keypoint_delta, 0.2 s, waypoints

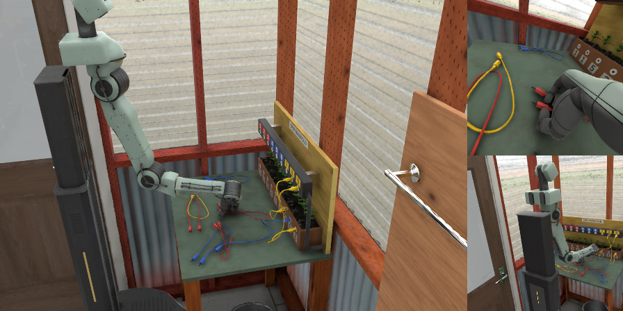R -73 1122 1639, -32 94 12, 36 0 93, 6, tips 22 38 129, 24 74 130, 8 52 90, -14 49 79. Base. Camera 1121, -1 45 89, 100 2 0

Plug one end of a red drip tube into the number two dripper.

R500499500501500504498500496t500502500i500495500m499500500r500500500 B500500500
